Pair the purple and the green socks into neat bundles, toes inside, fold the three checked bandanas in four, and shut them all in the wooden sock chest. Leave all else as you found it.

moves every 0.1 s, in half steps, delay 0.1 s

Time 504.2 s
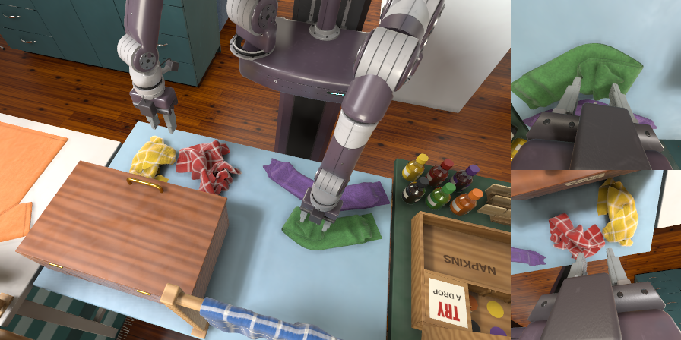C556 R443663391500600500403500526039e470547419 L547709345500600499409501541055e558585365

L510506496
L520502493
L528500489
L534500487
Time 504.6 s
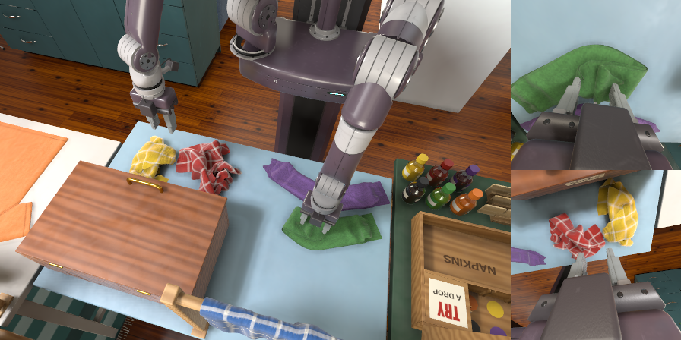C556 R443663391500600500403500526039e470547419 L549711344500600500409500541055e559587364

L535500485
L535500485
L535500485
L536500487
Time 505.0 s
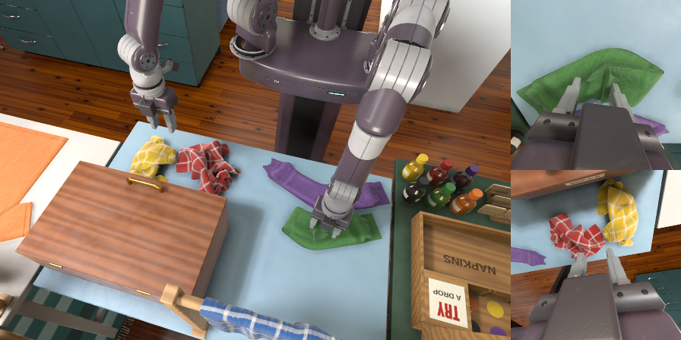C556 R443662391500600500403500526039e470547419 L556712341500600500409500541055e566587360

L536500487
L535498485
L535498485
L534500487
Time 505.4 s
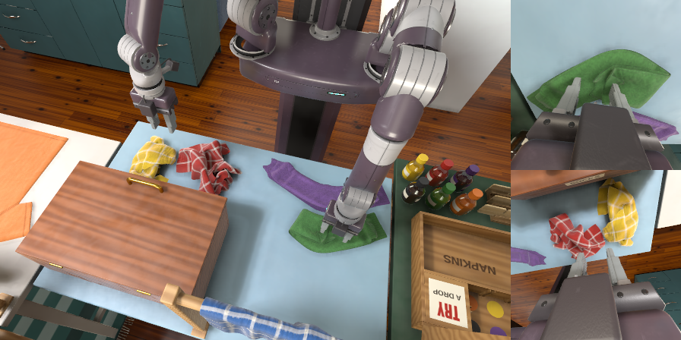C556 R443662391500600500403500526039e470547419 L564712338499600500409499541055e571588358

L531500487
L523498490
L516498494
hold
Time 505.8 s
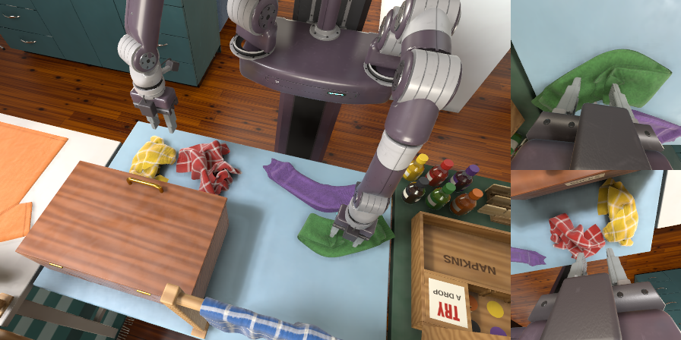C556 R443662391500600500403500526039e470547419 L569712335499600500409499541055e575588357

hold
hold
hold
hold
hold
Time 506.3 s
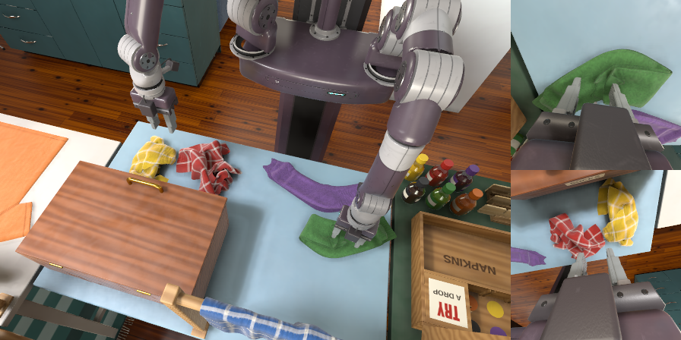C556 R443662391500600500403500526039e470547419 L569712335500600500409500542055e575588357

hold
L501484502500498500500
L503468500500496500500
L508458501500490500500
L515456502500482500500
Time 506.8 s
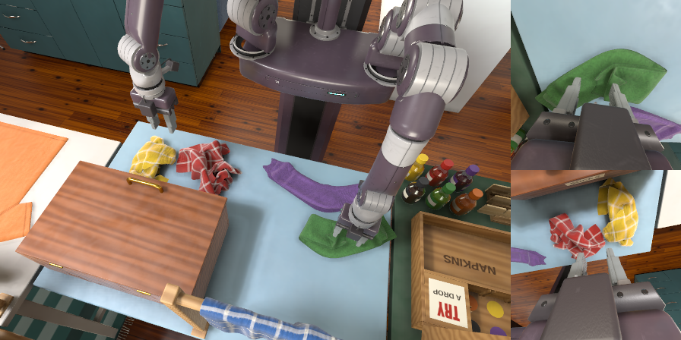C556 R443662391500600500403500526039e470547419 L570707335500600500408500538055e576583359

L530464503500472500500
L542474506500468500500
L549484508500466500500
L550488509500464500500
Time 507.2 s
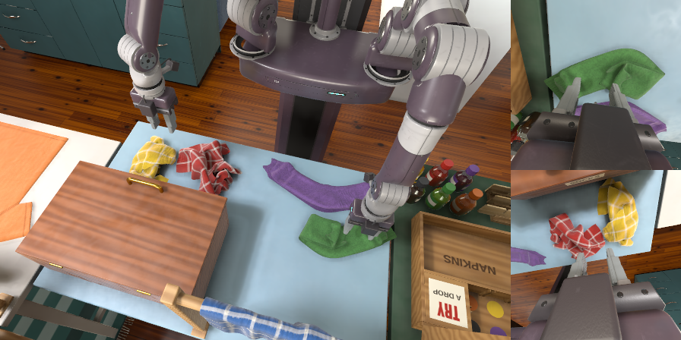C556 R443662391500600500403500526039e470547419 L576701335500600500402500520055e580578360

L547494512502464499500
L542498514500466500500
L536500517500466500500
L531500518500466500500
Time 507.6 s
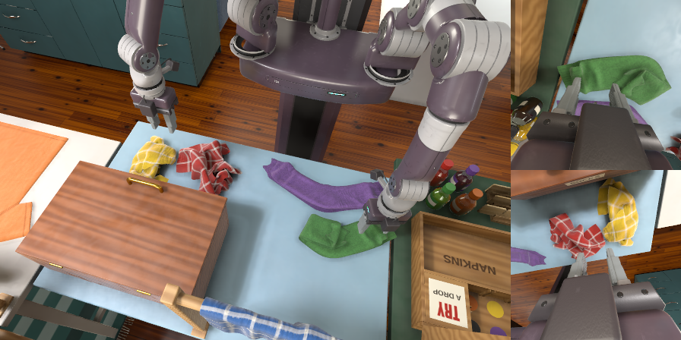C556 R443662391500600500403500526039e470547419 L586700338500600500400500494055e587576361

L529502518500466500500
L523504517500468500500
L517504514500478500500
L511502509500486500500
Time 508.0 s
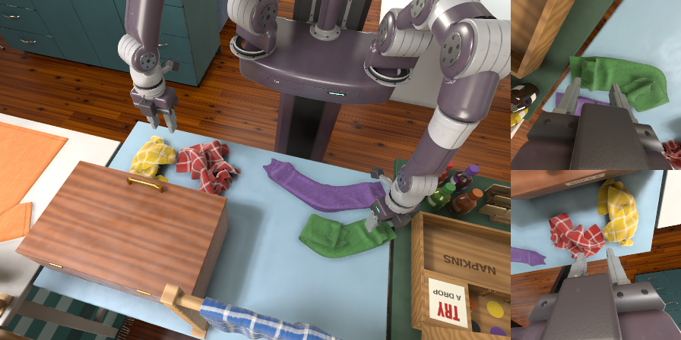C556 R443662391500600500403500526039e470547419 L591701341500600500404500471055e591576361

L505500506
hold
hold
hold
L514512507498500501487
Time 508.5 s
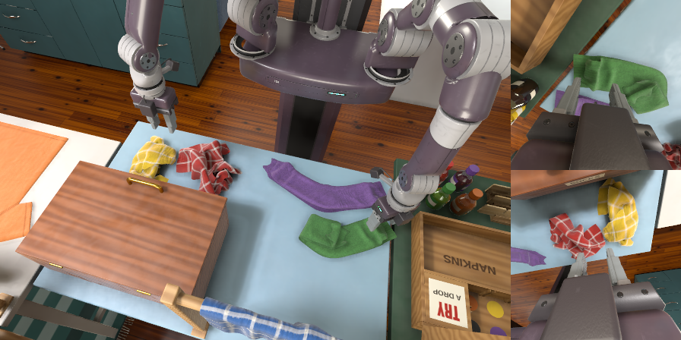C556 R443662391500600500403500526039e470547419 L592701342500600500406500467055e592576361

L523526512498500504500
L523542512498500507500
L518550508498500507500
L511548506498500504500
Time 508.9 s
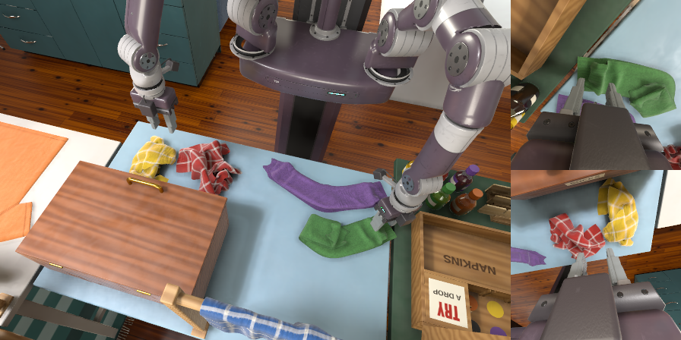C556 R443662391500600500403500526039e470547419 L595708344496600499406496466042e597584362

L504538505
L501522502
L500506500
hold
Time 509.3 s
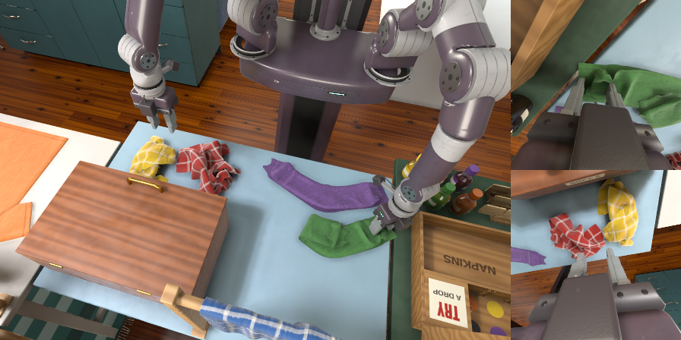C556 R443662391500600500403500526039e470547419 L596714344495600498406495467042e598589362

hold
L497504500500500500460
L492504499500500500460
L489504499500500500490
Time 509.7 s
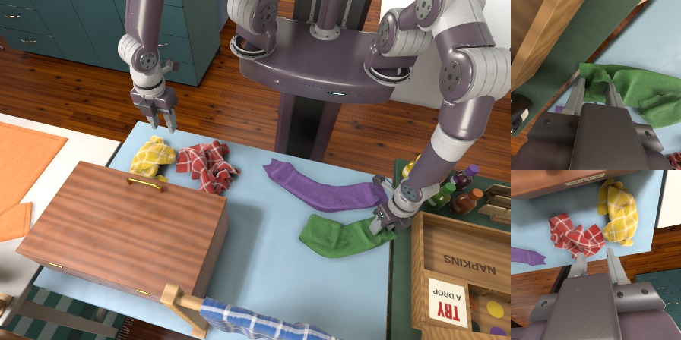C556 R443662391500600500403500526039e470547419 L596714344495600498406494467011e597589362

L490506501500500500495
L489506499
L489504499
L490504501
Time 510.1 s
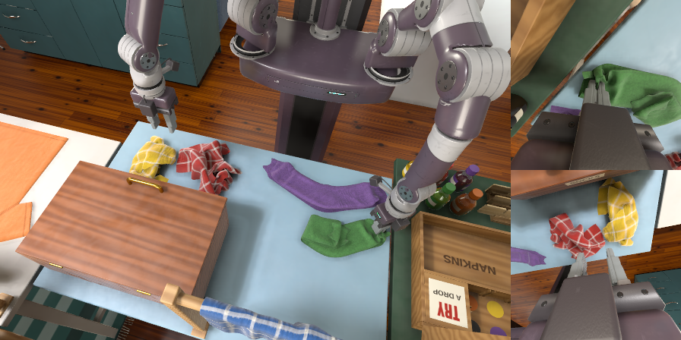C556 R443662391500600500403500526039e470547419 L594714343495600497406494467005e596589362

L492504499
L493504501
L496504501
hold
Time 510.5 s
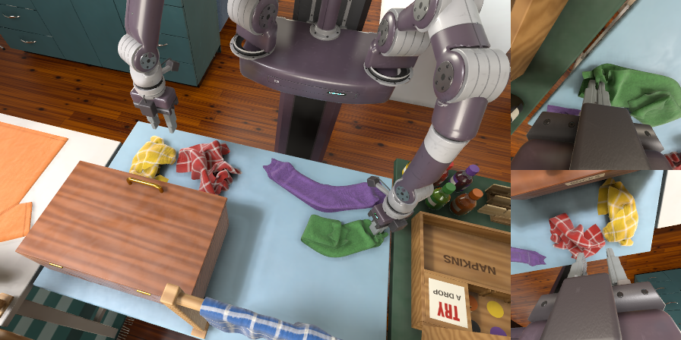C556 R443662391500600500403500526039e470547419 L592714343495600498406495466005e595589361

hold
L498498501
L498490501502502499500
L494476500502502496500
L492462499502502493500
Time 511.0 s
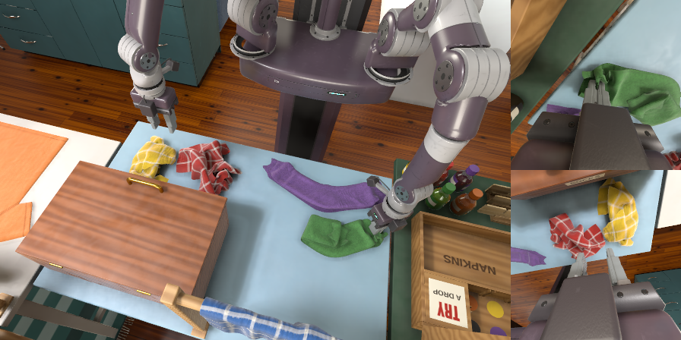C556 R443662391500600500403500526039e470547419 L592713343496600498406495467004e593586359

L490456501503504495500
L484456500502504496500
L479458497500506497500
L473460494502510499500
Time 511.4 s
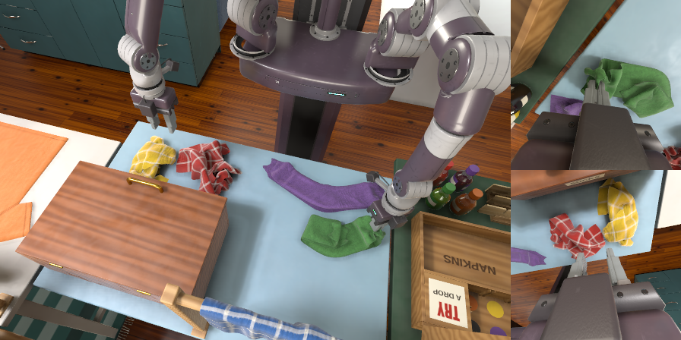C556 R443662391500600500403500526039e470547419 L589704342500600499405500469004e589577358

L469464492502510499500
L467468489500510500500
L464472489500512500500
L461478489501516502500
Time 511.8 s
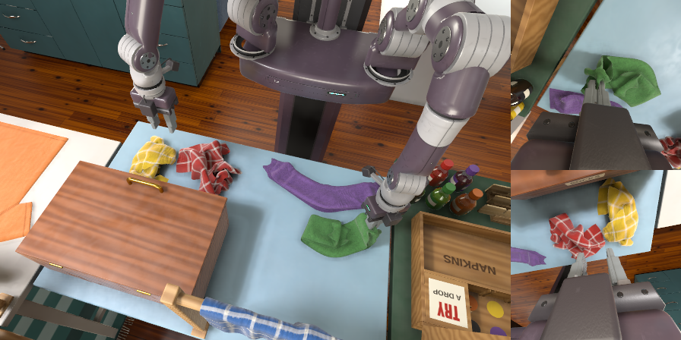C556 R443662391500600500403500526039e470547419 L582697340500600500403500477004e584572361

L460482487500518500500
L463486487498516501500
L472492492498510501500
L482496494500506500500
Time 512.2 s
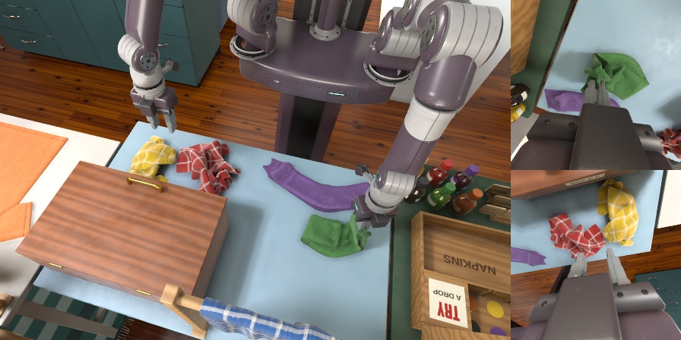C556 R443662391500600500403500526039e470547419 L575694337500600500401500487004e580571362

L492498499500504500500
L498498501
hold
hold
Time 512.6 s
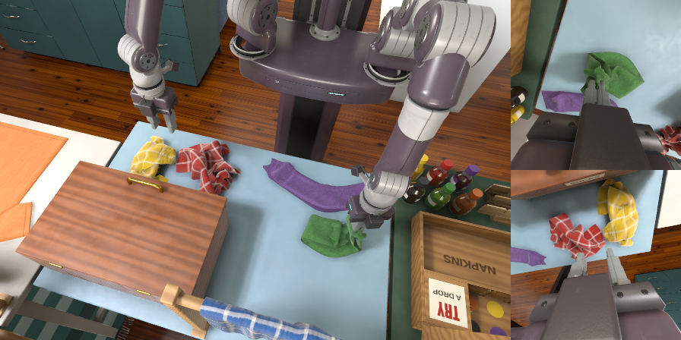C556 R443662391500600500403500526039e470547419 L572693336500600500400500490004e578571362

hold
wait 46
L494498502500502500500
L485500505500506500500
L473502505500512500500
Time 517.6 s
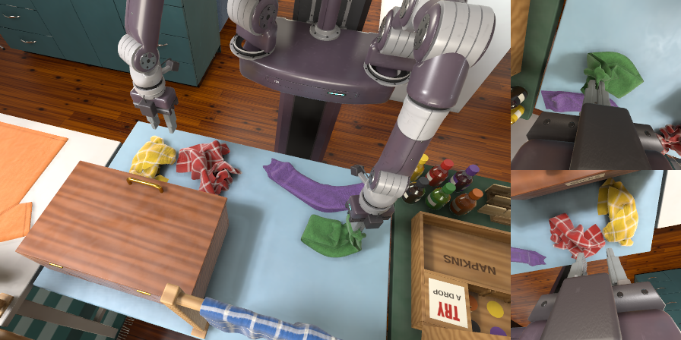C556 R443662391500600500403500526039e470547419 L571693336500600500400500492004e577571362

L461506507500514500500
L455510510500516500500
L454514511500518503500
L455518510500518503500
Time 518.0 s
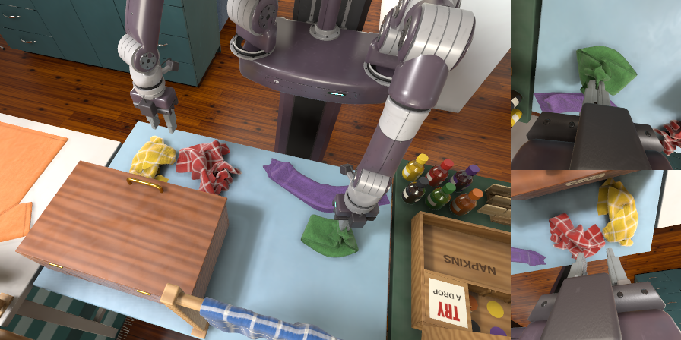C556 R443662391500600500403500526039e470547419 L563695338501600500400501502004e572572363

L457524508500518500500
L461530507500516500500
L467534508498514501500
L471534506498512501500
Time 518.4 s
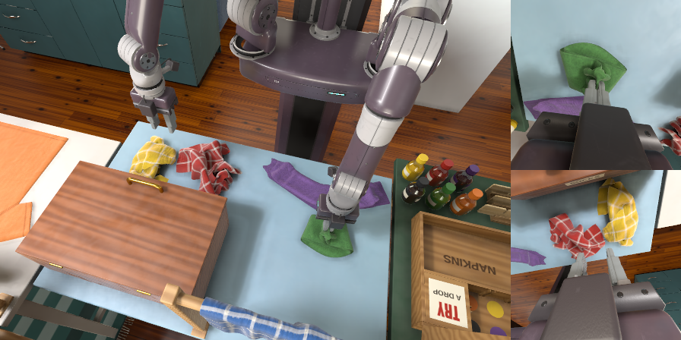C556 R443662391500600500403500526039e470547419 L554701339500600500401500514004e565577362

L476534505500510500500
L483526504500508500500
L490516504
L497508503500504503500
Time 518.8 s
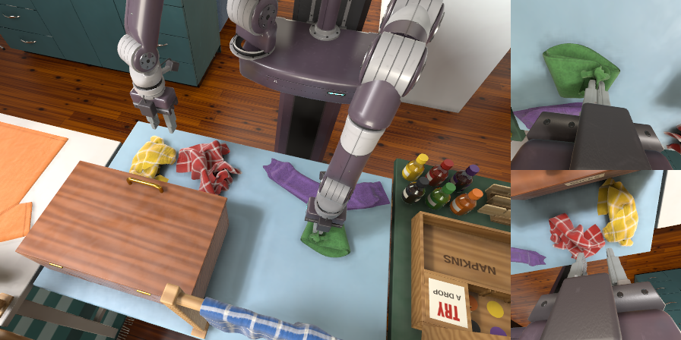C556 R443663391500600500403500526039e470547419 L549708340501600500402501521004e560584362

hold
L501498502500500500500
L501498502
hold
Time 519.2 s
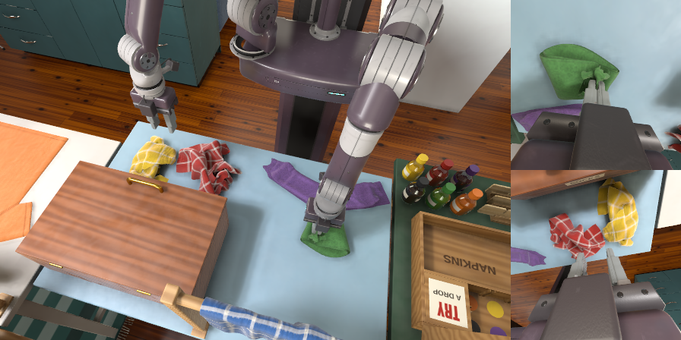C556 R443662391500600500403500526039e470547419 L549708340500600500402500521004e560585361

hold
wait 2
L501498502500500500540
L493498504500500500540
L481496506500500500534
